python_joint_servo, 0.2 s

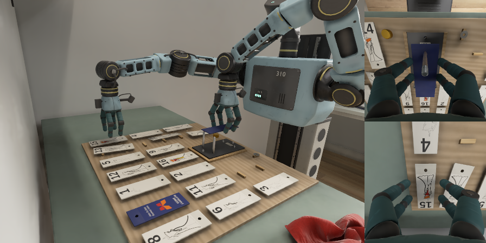R joints 100 22 -118 35 -65 84 99, 638 -286 60, 0 0 -100, -2 100 0, 55, tips 19 -36 131, 19 36 131, -19 36 131, -19 -35 131. L joints 147 -1 -122 114 -36 52 168, 308 -36 100, 0 0 -100, -1 100 0, 44, tips 19 30 131, 19 -30 131, -19 -30 131, -19 30 131. Torso joints 580. Base. Camera 837 515 357, -51 -80 -31, -85 53 3
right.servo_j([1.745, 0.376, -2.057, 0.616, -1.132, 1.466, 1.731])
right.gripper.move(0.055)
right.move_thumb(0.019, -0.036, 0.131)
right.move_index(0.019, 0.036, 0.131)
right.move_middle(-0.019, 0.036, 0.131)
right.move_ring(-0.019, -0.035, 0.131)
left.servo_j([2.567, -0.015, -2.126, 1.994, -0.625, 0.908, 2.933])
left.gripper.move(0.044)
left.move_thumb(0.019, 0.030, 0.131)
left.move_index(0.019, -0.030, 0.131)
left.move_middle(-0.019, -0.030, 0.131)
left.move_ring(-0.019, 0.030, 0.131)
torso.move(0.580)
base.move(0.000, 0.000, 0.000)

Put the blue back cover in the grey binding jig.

right.servo_j([1.744, 0.375, -2.057, 0.615, -1.132, 1.466, 1.730])
right.move_ring(-0.019, -0.036, 0.131)
left.servo_j([2.550, -0.042, -2.145, 1.998, -0.639, 0.869, 2.944])
left.gripper.move(0.029)
left.move_thumb(0.019, 0.025, 0.130)
left.move_index(0.019, -0.022, 0.130)
left.move_middle(-0.019, -0.022, 0.130)
left.move_ring(-0.019, 0.023, 0.130)
